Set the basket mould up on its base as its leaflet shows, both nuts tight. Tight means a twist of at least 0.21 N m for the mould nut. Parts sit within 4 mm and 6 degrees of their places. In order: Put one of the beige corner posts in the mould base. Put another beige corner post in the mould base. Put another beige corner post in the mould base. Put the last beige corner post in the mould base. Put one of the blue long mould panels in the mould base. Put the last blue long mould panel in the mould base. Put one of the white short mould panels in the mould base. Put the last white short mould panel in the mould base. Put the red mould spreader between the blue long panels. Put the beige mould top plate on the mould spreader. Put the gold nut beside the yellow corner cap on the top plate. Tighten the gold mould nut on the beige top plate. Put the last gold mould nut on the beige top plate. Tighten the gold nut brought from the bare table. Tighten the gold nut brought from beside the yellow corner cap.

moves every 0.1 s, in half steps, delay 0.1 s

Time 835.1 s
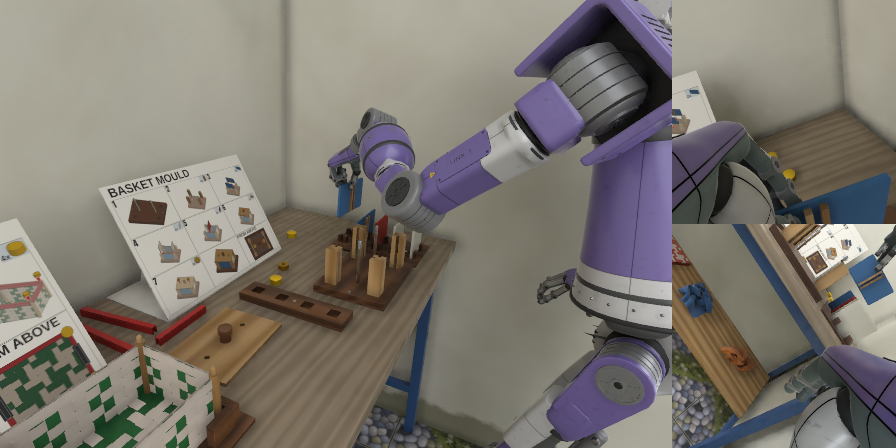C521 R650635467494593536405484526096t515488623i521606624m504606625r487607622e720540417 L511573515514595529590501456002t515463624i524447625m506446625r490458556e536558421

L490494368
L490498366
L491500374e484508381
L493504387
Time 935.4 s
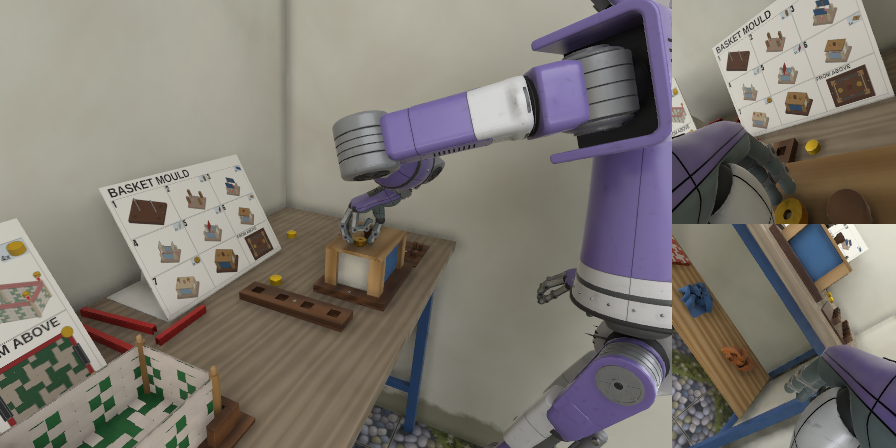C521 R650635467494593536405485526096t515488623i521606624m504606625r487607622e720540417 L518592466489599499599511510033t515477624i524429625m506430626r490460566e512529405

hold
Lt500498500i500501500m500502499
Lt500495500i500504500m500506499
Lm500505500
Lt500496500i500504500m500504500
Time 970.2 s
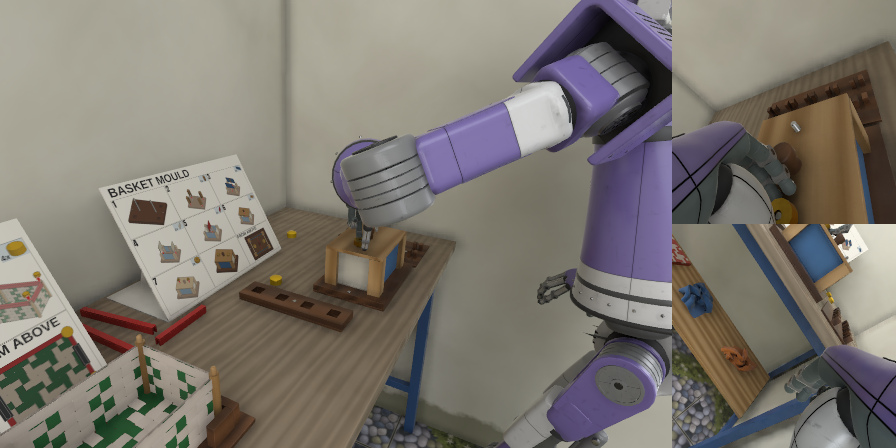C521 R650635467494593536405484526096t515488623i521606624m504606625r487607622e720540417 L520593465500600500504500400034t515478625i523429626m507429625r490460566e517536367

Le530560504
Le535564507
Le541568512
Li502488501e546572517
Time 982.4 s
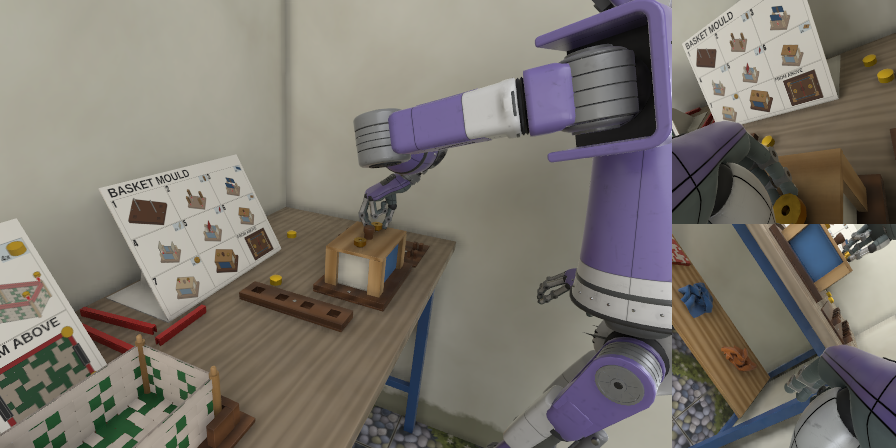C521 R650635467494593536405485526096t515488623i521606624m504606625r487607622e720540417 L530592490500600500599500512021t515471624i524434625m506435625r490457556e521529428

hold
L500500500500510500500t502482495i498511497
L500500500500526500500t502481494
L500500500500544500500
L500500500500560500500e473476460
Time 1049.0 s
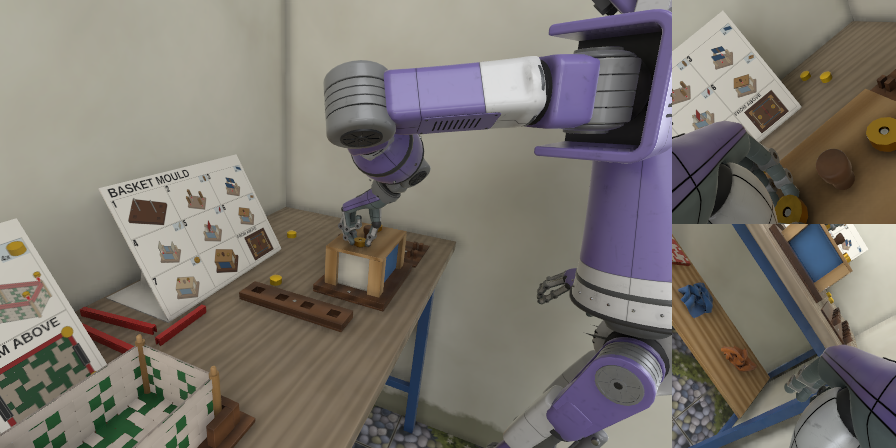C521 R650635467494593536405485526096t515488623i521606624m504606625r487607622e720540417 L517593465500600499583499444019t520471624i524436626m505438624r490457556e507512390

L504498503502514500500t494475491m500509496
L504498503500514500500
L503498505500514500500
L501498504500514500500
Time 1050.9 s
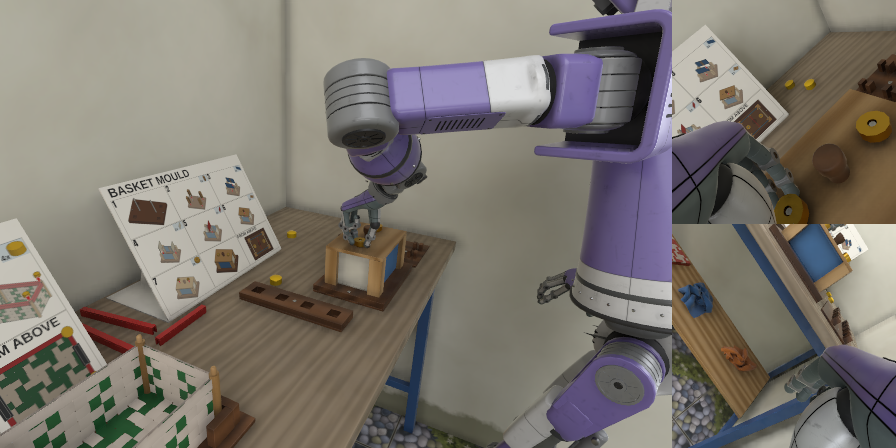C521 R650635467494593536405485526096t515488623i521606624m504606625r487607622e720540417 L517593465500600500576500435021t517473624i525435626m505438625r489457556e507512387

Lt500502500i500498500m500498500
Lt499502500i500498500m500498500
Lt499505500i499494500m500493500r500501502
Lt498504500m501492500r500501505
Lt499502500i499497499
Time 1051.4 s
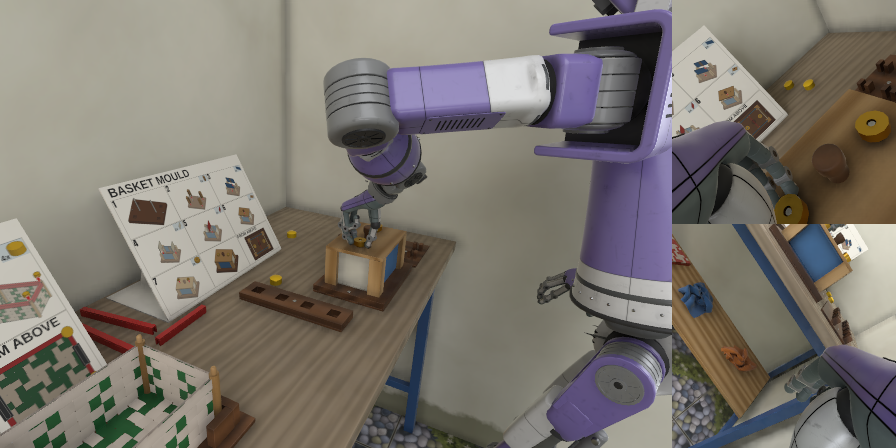C521 R650635467494593536405485526096t515488623i521606624m504606625r487607622e720540417 L517593465500600500576500435031t517477624i524430626m505432625r489458557e507512387

Lt499500500m501498500r501501506
Lr501501505
Lr501501504
hold
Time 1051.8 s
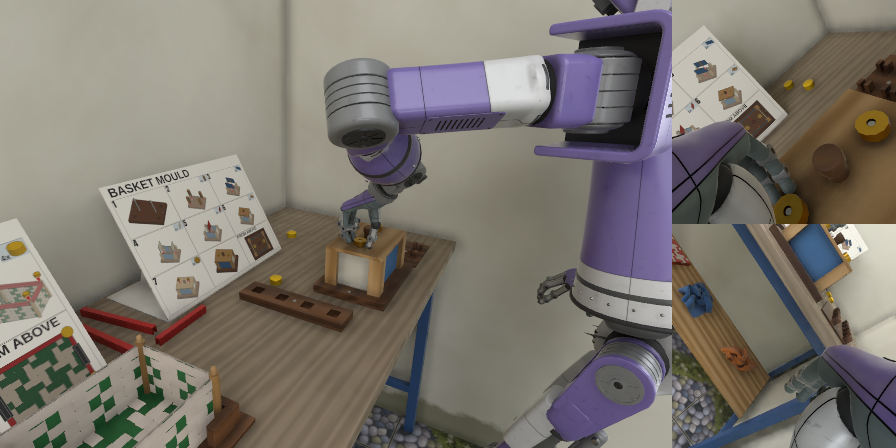C521 R650635467494593536405485526096t515488623i521606624m504606625r487607622e720540417 L517593465500600500576500435035t516478624i524429625m506428625r490459564e507512387

Lr500500501
hold
L500498500
L502484500500502500500t499500500
L500468500502502498500
L492456490510498492500
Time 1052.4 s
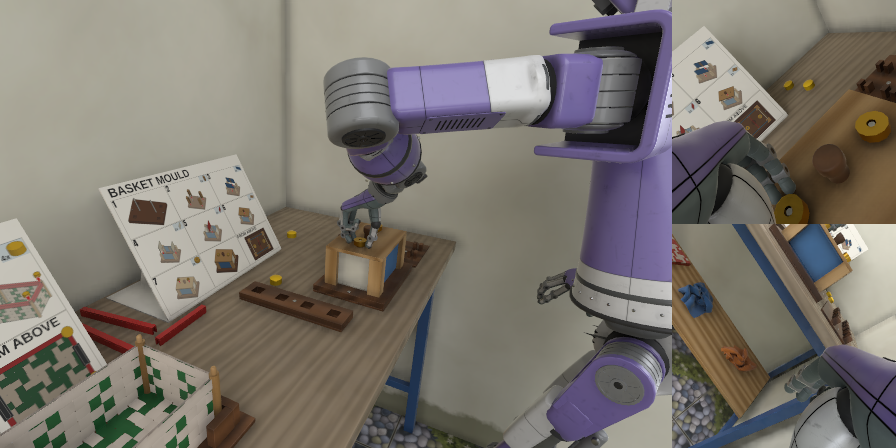C521 R650635467494593536405485526096t515488623i521606624m504606625r487607622e720540417 L517592465500600500575500434034t515478624i524429625m506429625r490459566e507512386

L482452476519496483500
L467450459534492472500
L459452448546490462500
L452452440555488457500
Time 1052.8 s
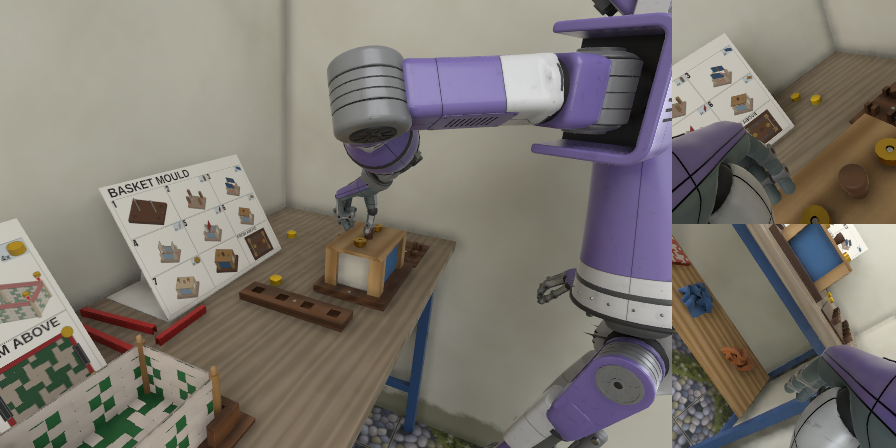C521 R650635467494593536405485526096t515488623i521606624m504606625r487607622e720540417 L513581460514598517578500437034t515478624i524429625m506429625r490459566e512508363

L456454441554488459500
L461462448547488466500
L469468460540490473500
L475474469535494478500
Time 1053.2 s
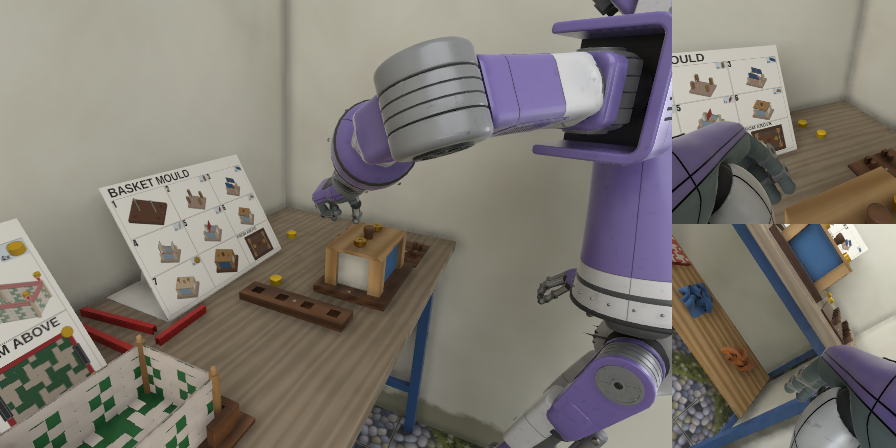C521 R650635467494593536405484526096t515488623i521606624m504606625r487607622e720540417 L506572450534579551583500444034t515478624i524429625m506429625r490459566e524508342

L480480478525496484500
L486488485516496489500
L492492490512496492500
hold
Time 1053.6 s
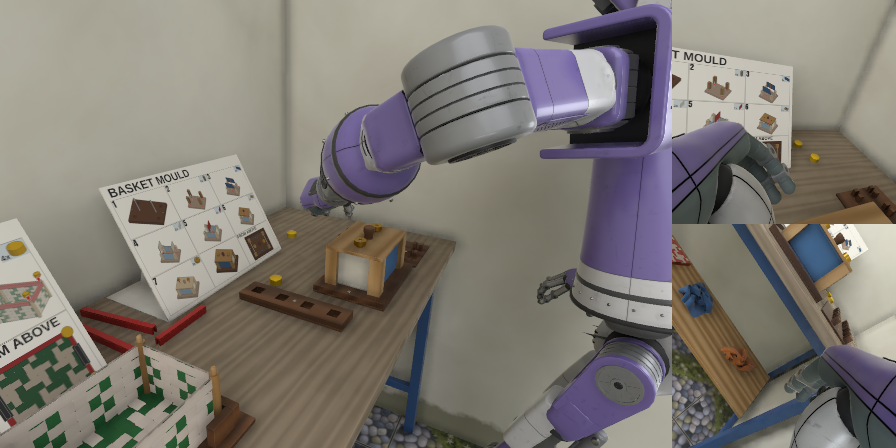C521 R650635467494593536405485526096t515488623i521606624m504606625r487607622e720540417 L502568446540566564585501447034t515478624i524429625m506429625r490459566e527506339

L498498500
L500500500
hold
hold
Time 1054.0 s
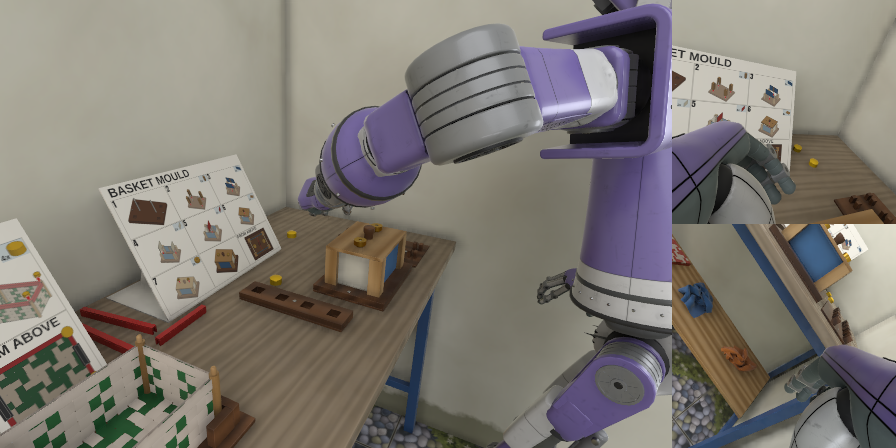C521 R650635467494593536405485526096t515488623i521606624m504606625r487607622e720540417 L502567446540564566585501447034t515478624i524429625m506429625r490459566e527506339

hold
hold
hold
hold
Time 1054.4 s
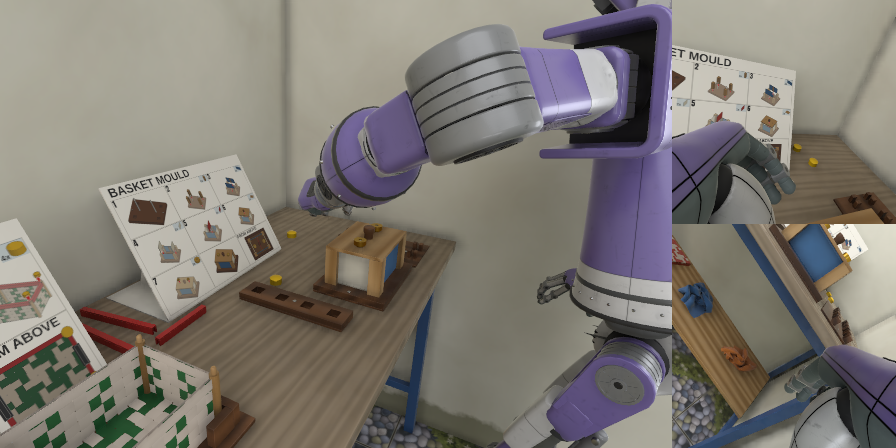C521 R650635467494593536405485526096t515488623i521606624m504606625r487607622e720540417 L502567446540564565585501447034t515478624i524429625m506429625r490459566e527506339

hold
hold
hold
hold
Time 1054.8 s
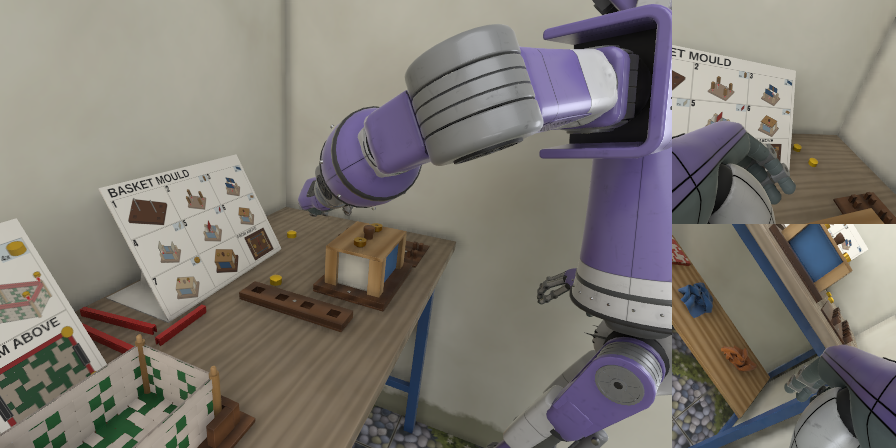C521 R650635467494593536405485526096t515488623i521606624m504606625r487607622e720540417 L502567446540564565585501447034t515478624i524429625m506429625r490459566e527506339

done
